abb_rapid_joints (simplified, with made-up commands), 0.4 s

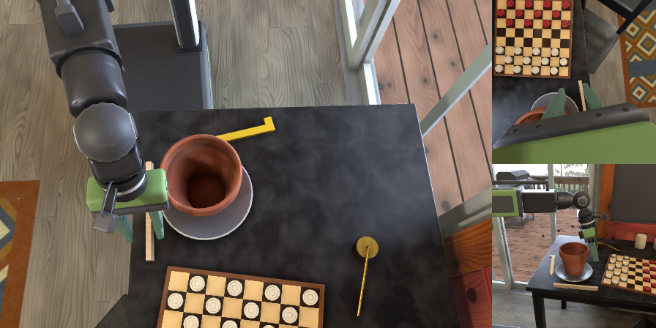R joints -13 102 -5 -75 10, 727 132 173, 28 -3 -96, 5 -100 4, 41. Torso joints 679. Camera 896 287 896, -36 4 -93, 10 100 1
MoveAbsJ [-12.9,102.1,-5.3,-74.7,10.5], v10, fine, tool0;
g_MoveTo 40.6;
Set_torso [679.0];

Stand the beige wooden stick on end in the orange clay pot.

MoveAbsJ [-10.0,117.3,-2.4,-78.0,10.8], v200, fine, tool0;
